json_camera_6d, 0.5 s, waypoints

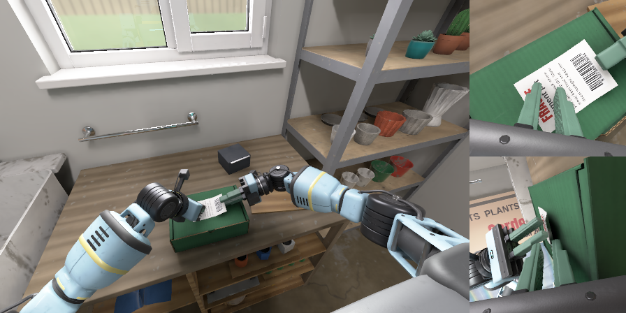R -36 151 647, -93 37 -3, 26 70 66, 13. L -120 169 634, 28 31 91, 88 30 -37, 18. Base. Camera 626, 0 -78 -63
{"right": {"position": [-0.036, 0.151, 0.647], "rotation": [-0.267, -0.609, 0.747, 0.260, 0.701, 0.664], "gripper": 0.013}, "left": {"position": [-0.120, 0.169, 0.634], "rotation": [0.391, -0.902, 0.182, 0.876, 0.304, -0.374], "gripper": 0.018}, "base": [0.000, 0.000, 0.000]}

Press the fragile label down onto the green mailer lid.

{"right": {"position": [0.025, 0.118, 0.630], "rotation": [-0.266, -0.609, 0.747, 0.261, 0.701, 0.664], "gripper": 0.023}, "left": {"position": [-0.117, 0.165, 0.631], "rotation": [0.392, -0.900, 0.193, 0.876, 0.301, -0.376], "gripper": 0.018}, "base": [0.000, 0.000, 0.000]}
